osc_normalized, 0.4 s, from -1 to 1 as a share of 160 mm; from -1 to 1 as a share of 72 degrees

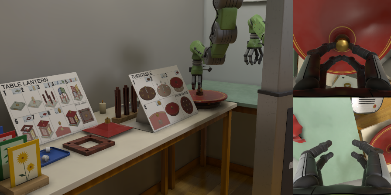R 390 -358 247, 0 0 -100, 0 100 0, 50, tips 18 -33 146, 18 33 146, -18 33 146, -18 -33 146. L 511 5 99, 0 0 -100, -69 73 0, 26, tips 18 21 146, 18 -21 147, -18 -6 142, -18 5 142. Base. Camera -1042 1330 514, 83 -51 -22, -53 -85 -2

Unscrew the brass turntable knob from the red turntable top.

[0.000, 0.000, 0.000, 0.000, 0.000, 0.000, 0.21, 0.000, 0.000, 0.000, 0.000, 0.000, 0.000, 0.000, 0.000, 0.000, 0.000, 0.000, 0.000, -0.075, 0.033, -0.002, -0.002, 0.004, 0.570, 0.83, 0.000, 0.000, 0.000, 0.000, 0.000, 0.000, 0.000, 0.000, 0.000, 0.000, 0.000, 0.000, 0.000, 0.000, 0.000]
